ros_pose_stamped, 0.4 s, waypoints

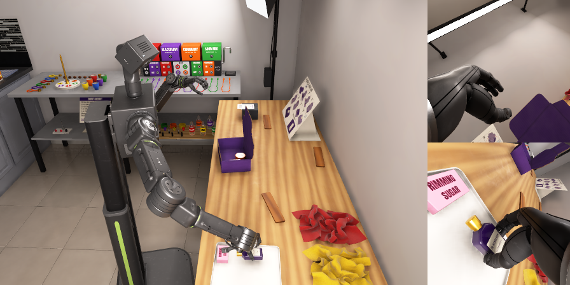R 428 -470 47, 27 -7 -96, 23 97 0, 39, tips 13 12 104, 20 64 105, 6 63 105, -8 34 52, -18 33 47. L 379 352 382, 63 -53 -57, -44 37 -82, 32, tips 12 -18 104, 18 -61 105, 4 -62 105, -11 -62 102, -23 -64 91. Base. Camera 162 -1297 1037, 14 85 -51, 98 -18 -3
right_pose: {position: {x: 0.4277, y: -0.4703, z: 0.0471}, orientation: {x: 0.116, y: 0.983, z: -0.018, w: 0.139}}
right_gripper: {position: 0.0392}
right_thumb: {thumb_x: 0.0128, thumb_y: 0.0117, thumb_z: 0.1044}
right_index: {index_x: 0.0197, index_y: 0.0636, index_z: 0.1054}
right_middle: {middle_x: 0.0058, middle_y: 0.0635, middle_z: 0.1052}
right_ring: {ring_x: -0.0078, ring_y: 0.0335, ring_z: 0.0515}
right_little: {little_x: -0.0178, little_y: 0.0333, little_z: 0.0468}
left_pose: {position: {x: 0.3789, y: 0.3518, z: 0.3817}, orientation: {x: -0.375, y: 0.804, z: -0.418, w: 0.196}}
left_gripper: {position: 0.0315}
left_thumb: {thumb_x: 0.0120, thumb_y: -0.0176, thumb_z: 0.1044}
left_index: {index_x: 0.0177, index_y: -0.0615, index_z: 0.1052}
left_middle: {middle_x: 0.0036, middle_y: -0.0619, middle_z: 0.1053}
left_ring: {ring_x: -0.0105, ring_y: -0.0621, ring_z: 0.1021}
left_little: {little_x: -0.0231, little_y: -0.0639, little_z: 0.0914}
base: {forward: 0.0000, left: 0.0000, turn_left: 0.000}

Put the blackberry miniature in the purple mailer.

right_pose: {position: {x: 0.4269, y: -0.4704, z: 0.1134}, orientation: {x: 0.116, y: 0.983, z: -0.017, w: 0.139}}
right_gripper: {position: 0.0244}
right_thumb: {thumb_x: 0.0138, thumb_y: 0.0286, thumb_z: 0.1023}
right_index: {index_x: 0.0197, index_y: 0.0564, index_z: 0.1044}
right_middle: {middle_x: 0.0055, middle_y: 0.0551, middle_z: 0.1032}
right_ring: {ring_x: -0.0088, ring_y: 0.0335, ring_z: 0.0490}
right_little: {little_x: -0.0177, little_y: 0.0333, little_z: 0.0444}
left_pose: {position: {x: 0.3784, y: 0.3521, z: 0.3818}, orientation: {x: -0.375, y: 0.804, z: -0.418, w: 0.196}}
left_thumb: {thumb_x: 0.0121, thumb_y: -0.0173, thumb_z: 0.1044}
left_index: {index_x: 0.0176, index_y: -0.0614, index_z: 0.1051}
left_middle: {middle_x: 0.0039, middle_y: -0.0613, middle_z: 0.1053}
left_little: {little_x: -0.0232, little_y: -0.0641, little_z: 0.0914}
base: {forward: 0.0001, left: 0.0001, turn_left: 0.000}
